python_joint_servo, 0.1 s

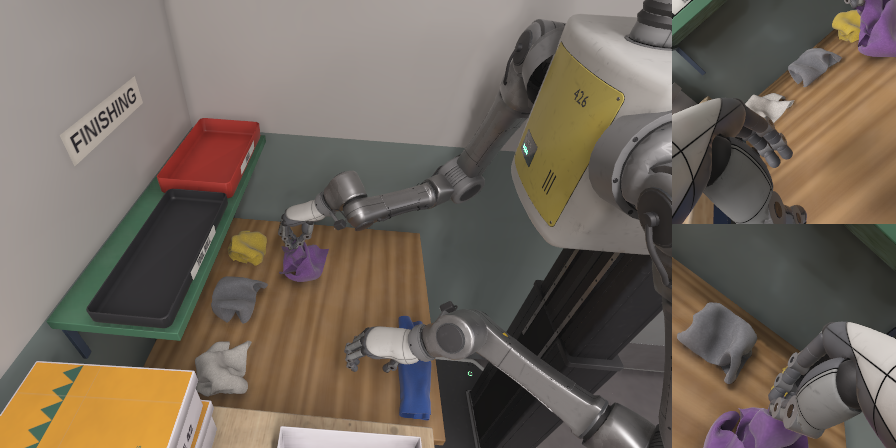R joints 6 16 -32 100 -11 -60 41, 581 -171 136, 14 0 -99, 99 1 14, 0, tips 18 47 132, 24 57 135, 6 58 135, -11 54 132. L joints -20 25 -45 120 -27 -53 45, 361 145 121, 14 -2 -99, -98 17 -14, 50, tips 13 -18 134, 25 -84 135, 6 -84 135, -11 -84 131. Torso joints 937. Base. Camera 437 574 885, 3 -75 -66, -100 -8 4
right.servo_j([0.102, 0.273, -0.557, 1.753, -0.194, -1.049, 0.709])
right.gripper.move(0.000)
right.move_thumb(0.018, 0.047, 0.132)
right.move_index(0.024, 0.057, 0.135)
right.move_middle(0.006, 0.058, 0.135)
right.move_ring(-0.011, 0.054, 0.132)
left.servo_j([-0.351, 0.433, -0.793, 2.099, -0.473, -0.930, 0.793])
left.gripper.move(0.050)
left.move_thumb(0.013, -0.018, 0.134)
left.move_index(0.025, -0.084, 0.135)
left.move_middle(0.006, -0.084, 0.135)
left.move_ring(-0.011, -0.084, 0.131)
torso.move(0.937)
base.move(0.000, 0.000, 0.000)

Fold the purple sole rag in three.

right.servo_j([0.073, 0.277, -0.570, 1.866, -0.229, -1.092, 0.696])
right.move_thumb(0.019, 0.058, 0.128)
right.move_index(0.023, 0.050, 0.132)
right.move_middle(0.006, 0.053, 0.132)
left.servo_j([-0.350, 0.433, -0.793, 2.099, -0.472, -0.930, 0.792])
left.gripper.move(0.049)
left.move_thumb(0.013, -0.018, 0.133)
left.move_index(0.025, -0.083, 0.135)
